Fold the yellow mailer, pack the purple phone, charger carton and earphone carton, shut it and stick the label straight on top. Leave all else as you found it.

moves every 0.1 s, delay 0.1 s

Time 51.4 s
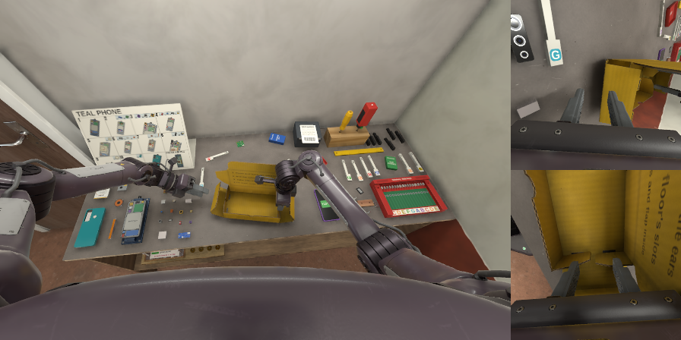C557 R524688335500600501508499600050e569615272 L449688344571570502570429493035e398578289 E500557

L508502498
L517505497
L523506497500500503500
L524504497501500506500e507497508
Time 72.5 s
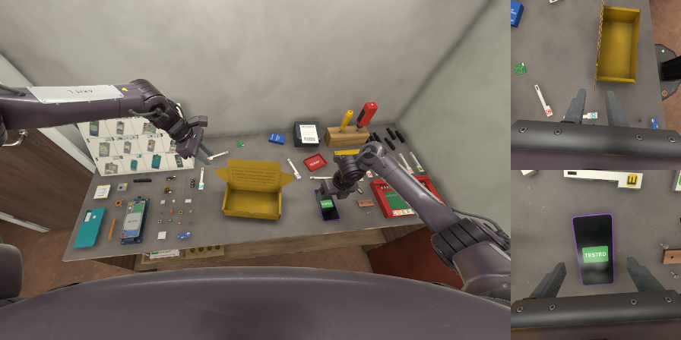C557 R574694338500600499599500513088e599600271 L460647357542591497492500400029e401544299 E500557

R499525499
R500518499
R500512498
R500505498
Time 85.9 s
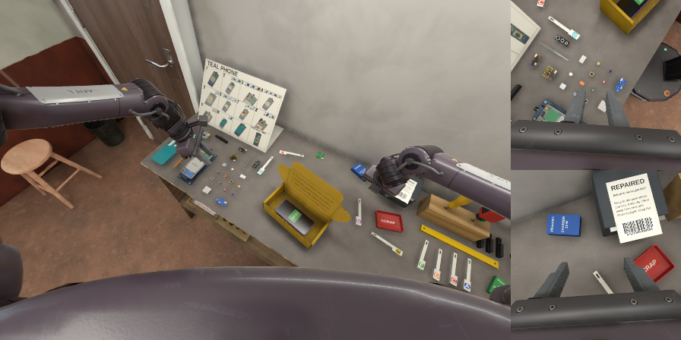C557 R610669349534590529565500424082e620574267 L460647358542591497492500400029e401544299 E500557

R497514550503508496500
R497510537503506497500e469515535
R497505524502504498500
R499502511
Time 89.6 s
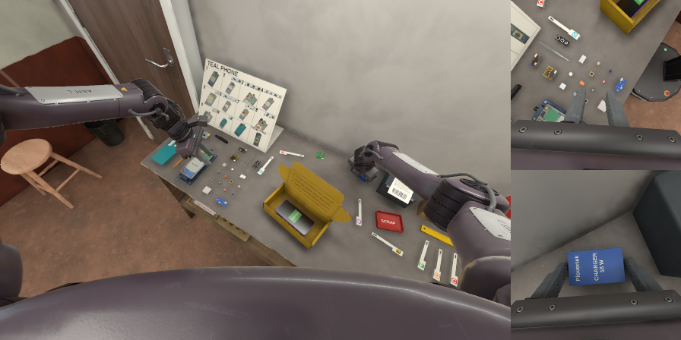C557 R617692372541587528557500418087e596588287 L460647357542591497492500400029e401544299 E500557

hold
R499498498501500500497
R499499499
R500499498500500500497
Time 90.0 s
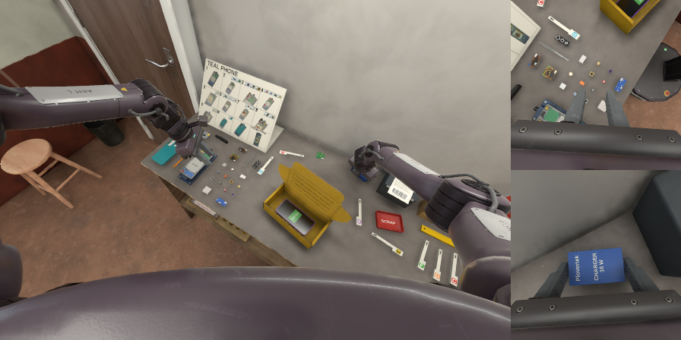C557 R617692372541587529557500418078e596588287 L460647357542591497492500400029e401544299 E500557

hold
R499498498500500500497
hold
R499498499500500500497
hold
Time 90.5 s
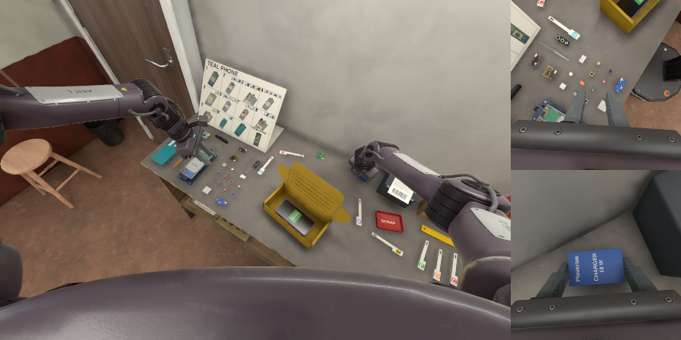C557 R617692372541587528557500418078e596588287 L460647357542591497492500400029e401544299 E500557

hold
hold
R498490497
R495480495
R493467491e520486494
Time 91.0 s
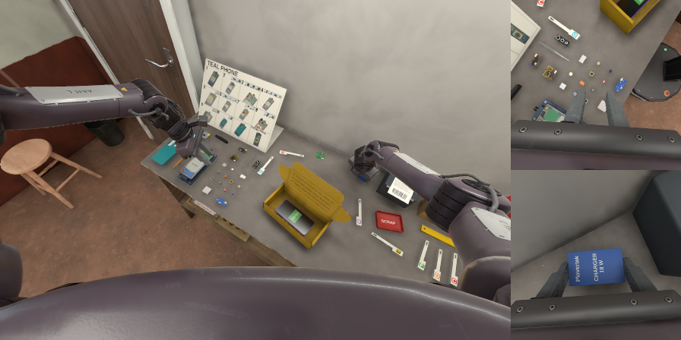C557 R616689372541587529557500418077e600587285 L460647357542591496492500400029e401544299 E500557

R491458487500499500500e525481490
R492459477499497501500
R493466466498494502500
R497475455497491502500
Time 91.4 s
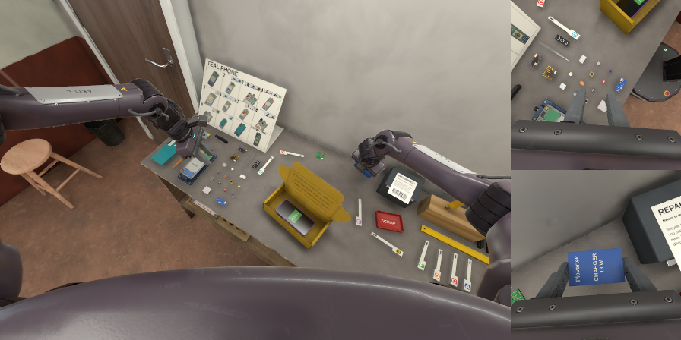C557 R612671362538588530561500421077e613578276 L460647357542591496492500400029e401544299 E500557

R499483447497489503500
R499488442497488504500
R498490442497488503500
R494493442497489502500
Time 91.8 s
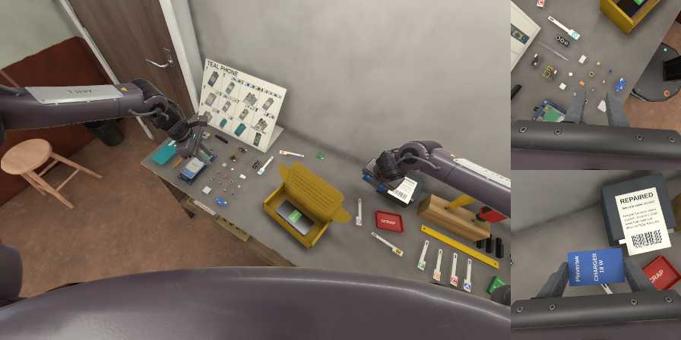C557 R612665339529590532574500432077e626567258 L460647357542591497492500400029e401544299 E500557

R490497443498491502500
R487501444499493501500
R484504445499494500500
R479505448500496500500
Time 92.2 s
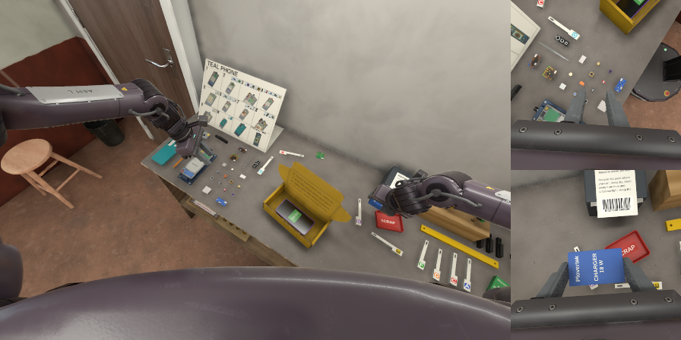C557 R608665318524591533580500441077e631555245 L460647358542591496492500400029e401544300 E500557

R473505451501498500500
R465505456501500499500
R459505461501502499500
R456505468501502499500
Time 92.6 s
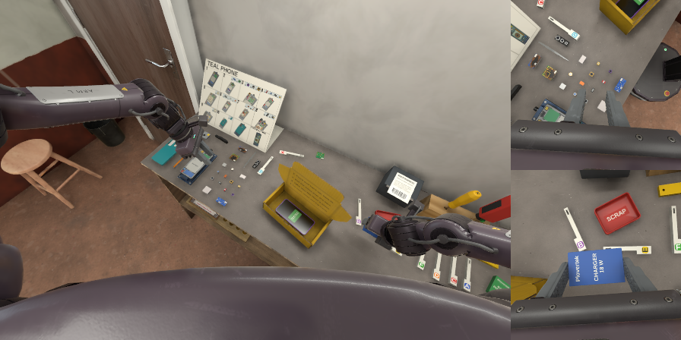C557 R592668296525591535581500442077e631554242 L460647358542591497492500400029e401544300 E500557

R456504477501502499500
R456504494501503499500e493538520
R456504508501503499500
R460503519502502499500
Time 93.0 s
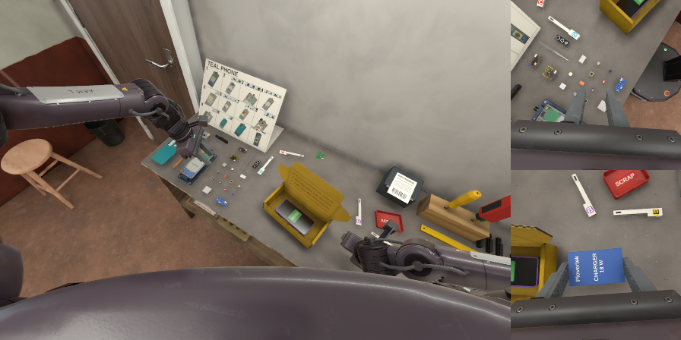C557 R576669292527590535579500439077e627570250 L460647358542591497492500400029e401544300 E500557

R464502521501502499500
R466501523501502499500
R464502527501503499500e453568481
R461503533502503499500e448557489
